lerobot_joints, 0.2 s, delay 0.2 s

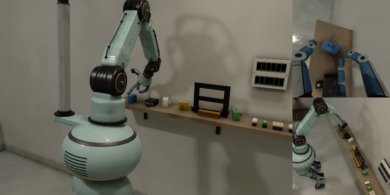R joints -5 29 115 79 35 -48, 494 187 84, 25 60 -76, 95 -31 7, 53, tips 0 -76 147, 12 7 147, -12 7 147. Torso joints 291. Base. Camera -827 -667 533, 82 49 -30, 51 -86 -1
{"j1.pos": -4.7, "j2.pos": 29.2, "j3.pos": 114.7, "j4.pos": 78.8, "j5.pos": 35.5, "j6.pos": -48.1, "grip.pos": 37, "thumb_x.pos": 0.0, "thumb_y.pos": -75.8, "thumb_z.pos": 146.7, "index_x.pos": 12.2, "index_y.pos": 7.0, "index_z.pos": 147.1, "middle_x.pos": -11.9, "middle_y.pos": 6.9, "middle_z.pos": 147.1, "t1.pos": 291.3, "forward.pos": 0.0, "left.pos": 0.0, "turn_left.pos": 0.0}

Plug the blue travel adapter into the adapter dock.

{"j1.pos": -4.8, "j2.pos": 30.0, "j3.pos": 114.6, "j4.pos": 79.9, "j5.pos": 35.3, "j6.pos": -49.2, "grip.pos": 38, "thumb_x.pos": 0.0, "thumb_y.pos": -77.8, "thumb_z.pos": 146.7, "index_x.pos": 11.9, "index_y.pos": 6.9, "index_z.pos": 147.0, "middle_x.pos": -11.6, "middle_y.pos": 6.9, "middle_z.pos": 147.0, "t1.pos": 291.3, "forward.pos": -0.2, "left.pos": -0.1, "turn_left.pos": 0.0}
